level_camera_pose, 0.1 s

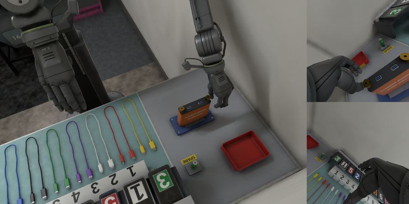R -199 395 281, 0 100 0, 40 0 -92, 81, tips 13 -10 103, 18 89 104, 3 90 105, -11 90 102, -24 88 86. L 166 645 391, 0 100 1, -48 -1 88, 22, tips 10 -23 104, 20 -57 105, 5 -58 105, -8 -34 55, -18 -33 50. Base. Camera 774, -5 85 52, 100 6 0
R450599320500600500540500408081t500500500i500500500m500500500r500500500l500500500 L542661348500600501452499588022t500500500i500500500m500500500r500500500l500500500 B500500500

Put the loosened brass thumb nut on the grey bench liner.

L539661350500600501452500588026t500503501
